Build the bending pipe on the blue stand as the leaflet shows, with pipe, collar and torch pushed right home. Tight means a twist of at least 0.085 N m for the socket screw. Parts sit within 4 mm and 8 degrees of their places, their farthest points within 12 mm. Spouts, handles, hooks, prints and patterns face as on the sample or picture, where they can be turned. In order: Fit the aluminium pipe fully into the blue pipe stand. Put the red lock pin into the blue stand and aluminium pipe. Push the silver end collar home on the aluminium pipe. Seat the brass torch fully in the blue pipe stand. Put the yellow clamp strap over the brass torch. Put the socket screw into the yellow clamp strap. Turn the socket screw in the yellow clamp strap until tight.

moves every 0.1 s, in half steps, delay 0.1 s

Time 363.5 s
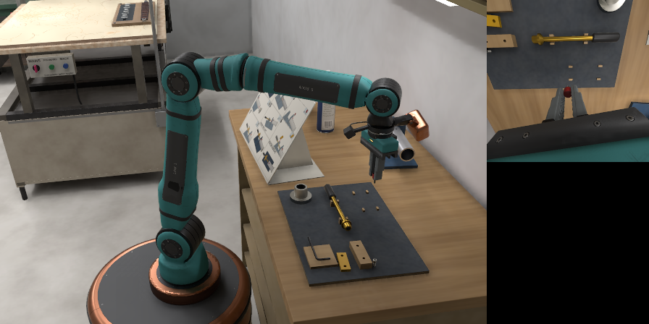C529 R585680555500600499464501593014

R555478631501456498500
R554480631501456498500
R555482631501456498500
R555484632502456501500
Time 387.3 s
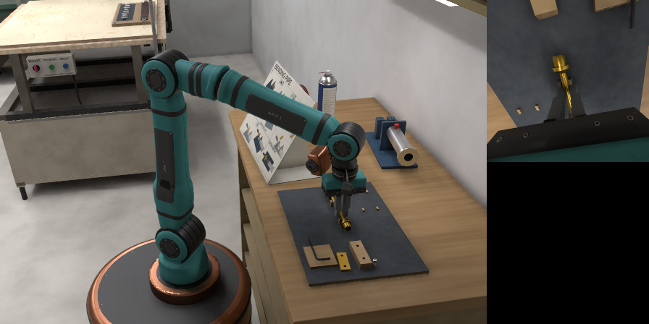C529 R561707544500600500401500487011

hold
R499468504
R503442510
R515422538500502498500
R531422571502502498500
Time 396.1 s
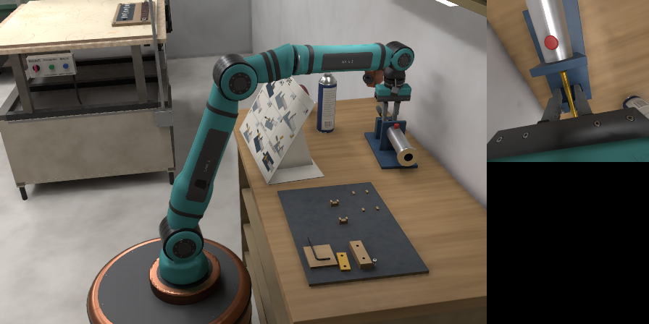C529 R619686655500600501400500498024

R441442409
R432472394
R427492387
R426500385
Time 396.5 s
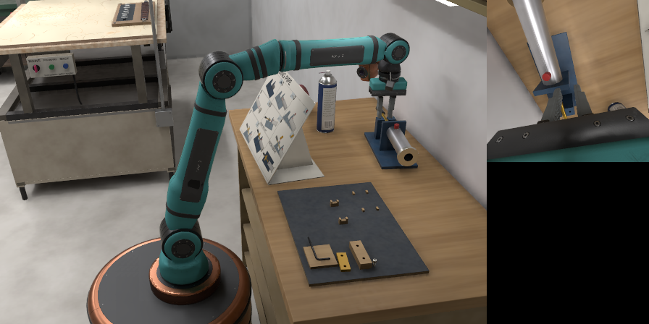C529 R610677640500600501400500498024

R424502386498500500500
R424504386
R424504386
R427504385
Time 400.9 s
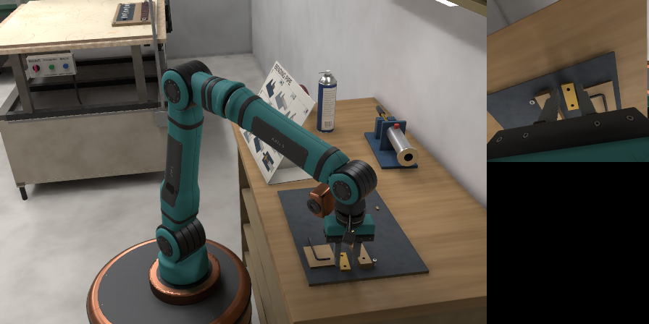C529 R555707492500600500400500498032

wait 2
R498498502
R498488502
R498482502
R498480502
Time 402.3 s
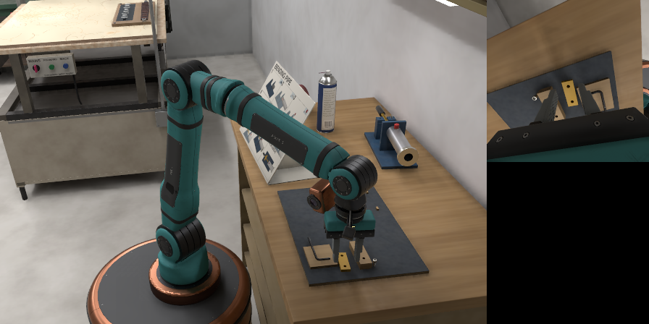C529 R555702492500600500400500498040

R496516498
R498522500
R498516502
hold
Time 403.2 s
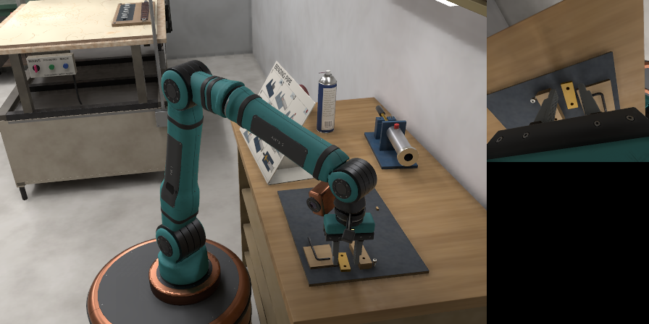C529 R555705492500600500400500498040

R498528502
R498522502
hold
hold
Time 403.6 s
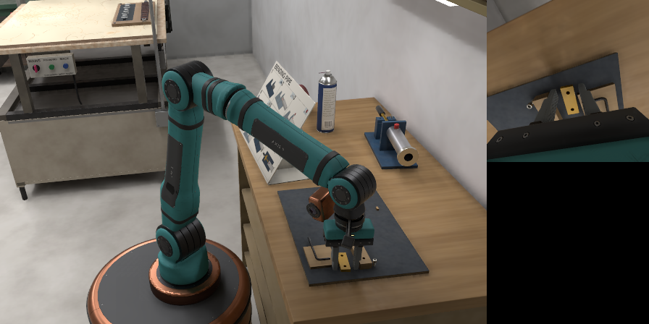C529 R555709492500600500400500498040

hold
hold
R498498502500502500460
hold
hold
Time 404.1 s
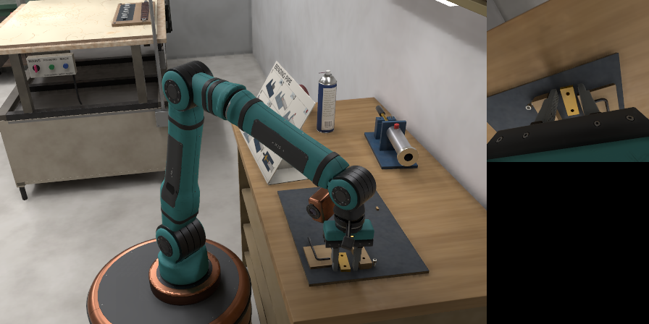C529 R555710492500600500400500498028

hold
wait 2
R500470510
R502444524500504498500
R507428560500514498500
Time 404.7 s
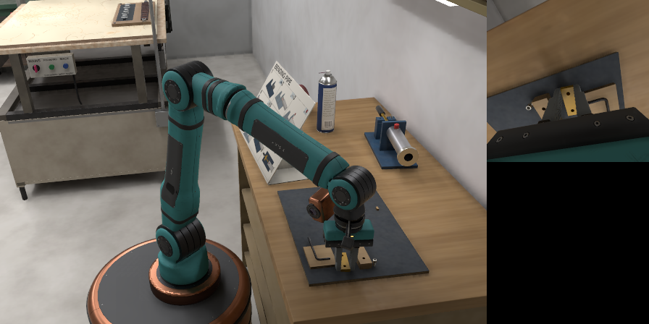C529 R555709492500600500400500499023

R510438596500524498500
R515454624500530500500
R517464635500532500500
R518468637502532500500
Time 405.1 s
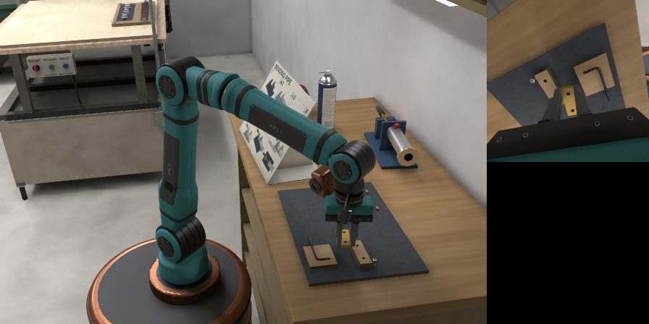C529 R557699505500600500401500510023

R517468637502532500500
R518470638502532500500
R517468638502532499500
R519470639502534499500
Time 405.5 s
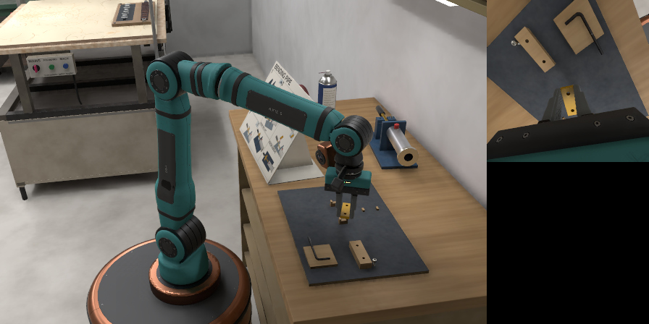C529 R560694529500600499404500529023

R520470638502534499500
R525472638501534497500
R528472636502532499500
R530472638502532499500
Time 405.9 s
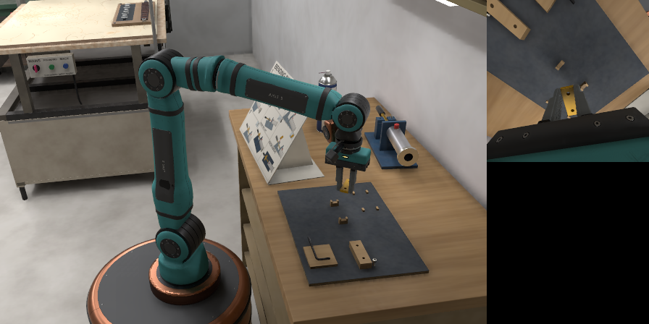C529 R564689552500600499412500548023

R533474636502534499500
R538476635502534499500
R541476634503534497500
R544476634503534497500
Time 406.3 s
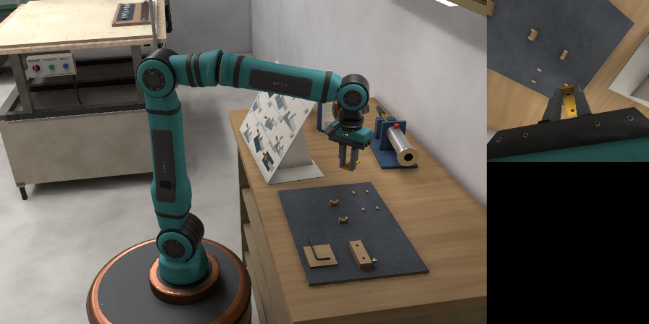C529 R569684575500600499423501564023

R547478632501534499500
R551480631503534500500
R555480631503532500500
R557482629503532500500
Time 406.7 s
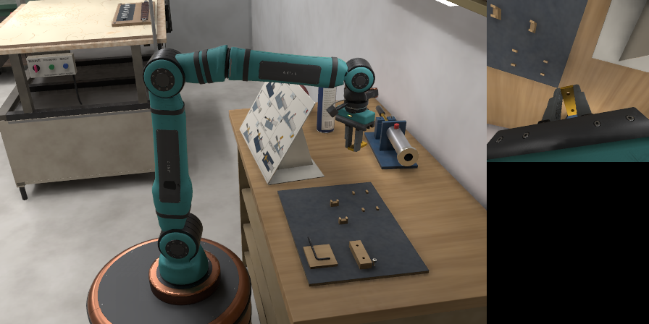C529 R577681598500600499438501578023

R560484628501534498500
R563484626501534498500
R566486625501534498500
R568486624503532499500
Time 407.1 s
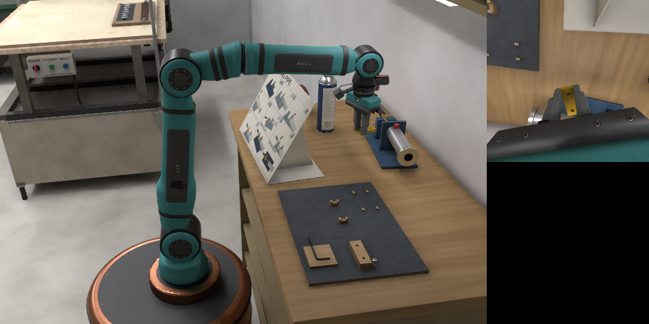C529 R588678619501600500455501589023

R568486624503532499500
R568486624503532499500
R568486623501534498500
R568488622501534498500
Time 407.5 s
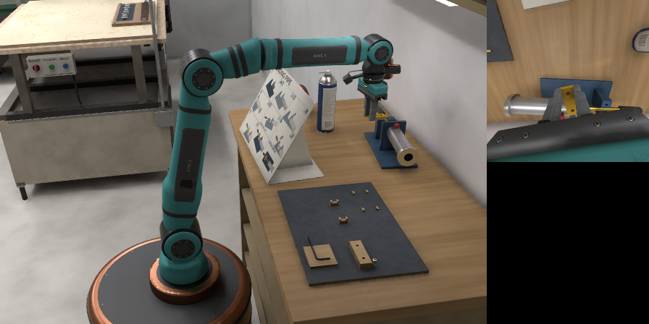C529 R599676641501600500473500596023

R565494619500532500500
R555518601502526500500
R542542576502520500500
R523550545502512498500
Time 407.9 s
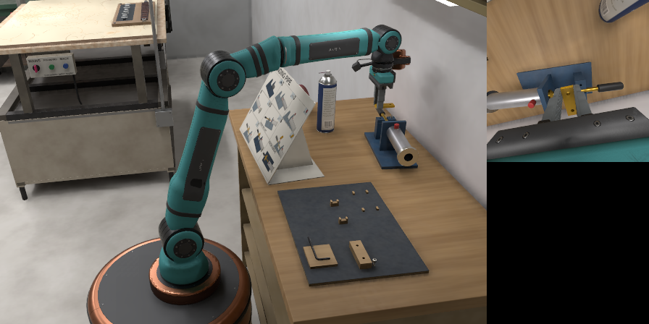C529 R611675661501600500492500600023

R511544519
R502526504
hold
R498500498500500500500
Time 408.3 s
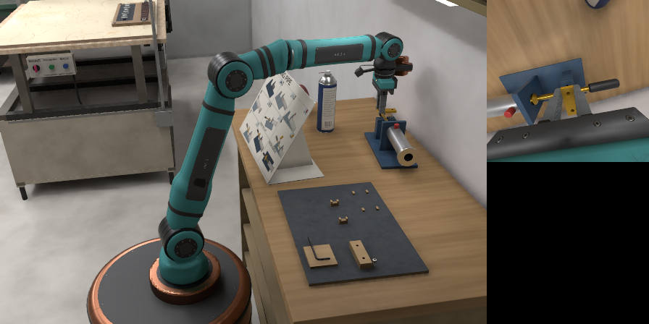C529 R614684667501600500497500600023

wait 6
R496498496
hold
hold
hold
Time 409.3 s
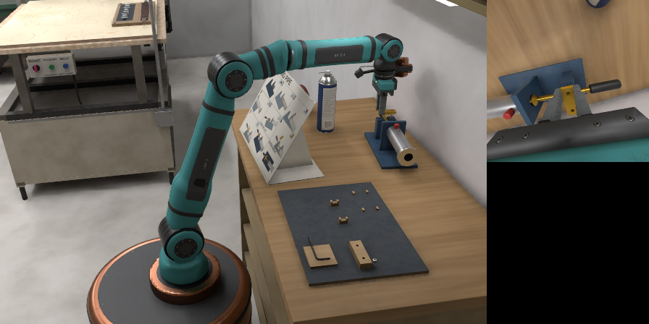C529 R614684667501600500497500600023

hold
R498500498
R498504498
R498508498500502502500
R500510500
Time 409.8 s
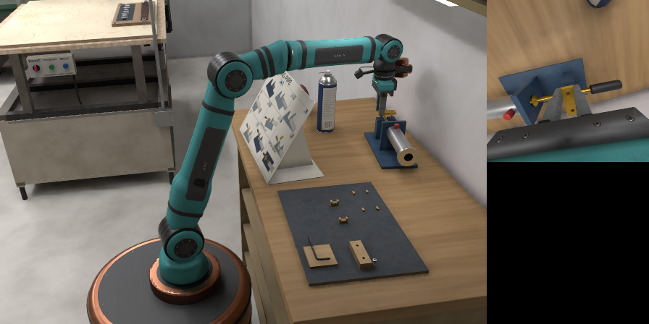C529 R614685667501600500497500600023

R500512500
R500512500
R498510498
R498510498
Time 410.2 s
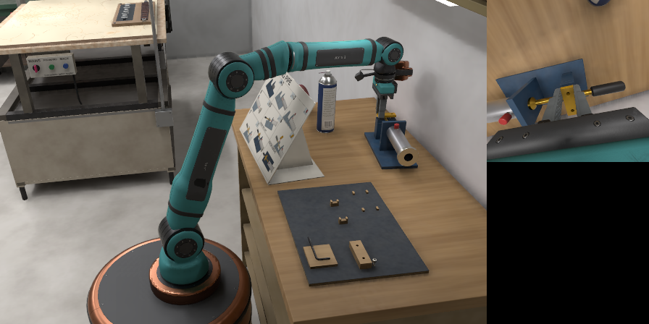C529 R614687667500600500498500600023

R498510498
R498508498
hold
hold
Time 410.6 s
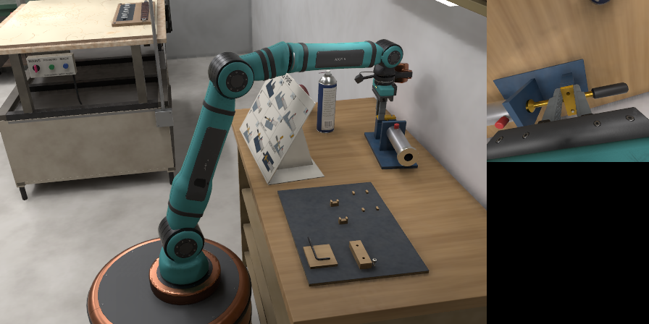C529 R614689667500600500498500600023

R498500498500500500513
hold
hold
hold
R498488498
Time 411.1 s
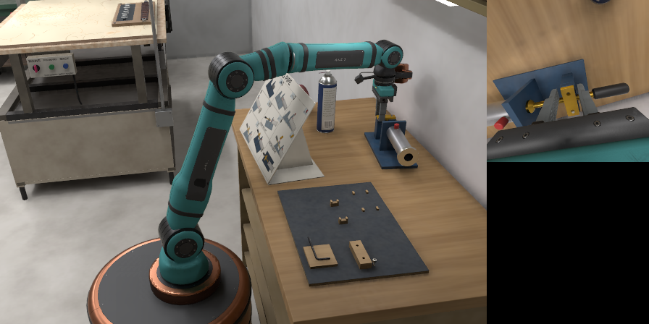C529 R614689667500600500498500600036

R498464498
R494436488
R489414464
R482412432500498500500
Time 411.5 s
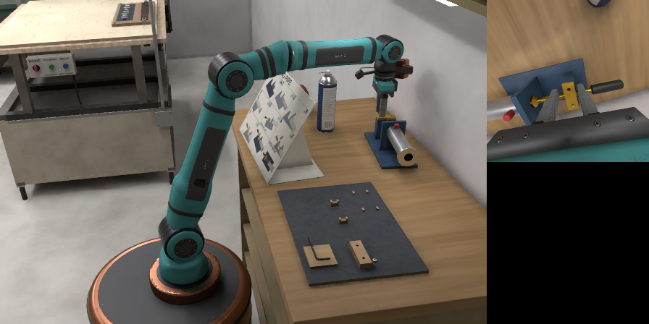C529 R614683666500600500498500600036

R477438399
R472468379
R467492371500498500500
R467502369
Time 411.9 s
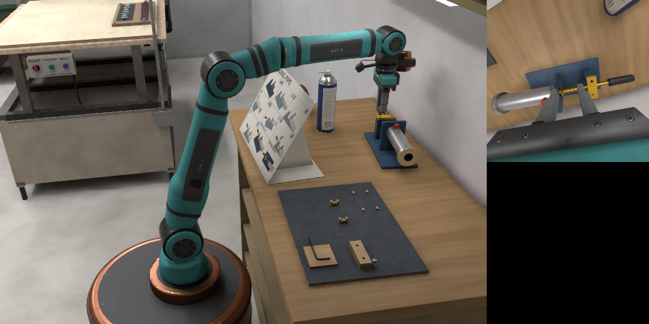C529 R610674649500600500497500600036

R467504369
R468506368498498500500
R469506368
R467506368498498500500
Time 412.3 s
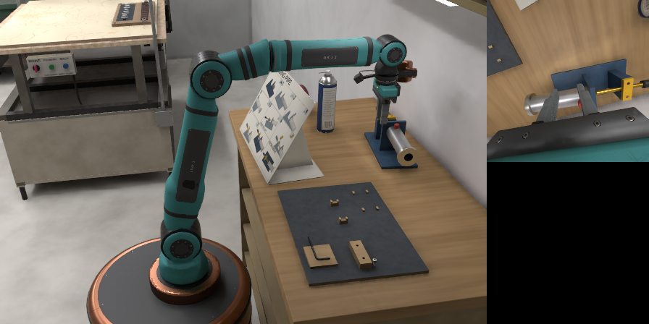C529 R605675627500600501496499600036

R467506368500498500500
R467506368
R467508370498496500500
R467510369498496500488
